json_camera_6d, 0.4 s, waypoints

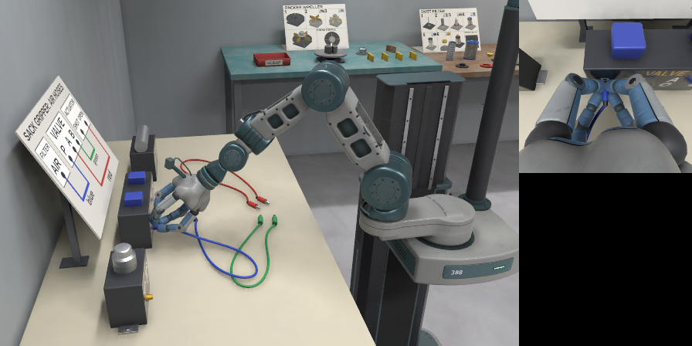R -260 122 1280, -76 63 18, 35 14 93, 14, tips 0 -13 155, 12 0 156, 0 20 156, -20 0 156. Base. Camera 747, 0 -89 -45
{"arm": {"position": [-0.260, 0.122, 1.280], "rotation": [-0.557, -0.764, 0.326, 0.346, 0.144, 0.927], "gripper": 0.014, "thumb": [0.000, -0.013, 0.155], "index": [0.012, 0.000, 0.156], "middle": [0.000, 0.020, 0.156], "ring": [-0.020, 0.000, 0.156]}, "base": [0.000, 0.000, 0.000]}

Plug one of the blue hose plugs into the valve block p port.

{"arm": {"position": [-0.245, 0.124, 1.285], "rotation": [-0.423, -0.854, 0.303, 0.210, 0.232, 0.950], "gripper": 0.022, "thumb": [0.000, -0.019, 0.157], "index": [0.018, 0.000, 0.157], "middle": [0.000, 0.024, 0.157], "ring": [-0.024, 0.000, 0.158]}, "base": [0.000, 0.000, 0.001]}
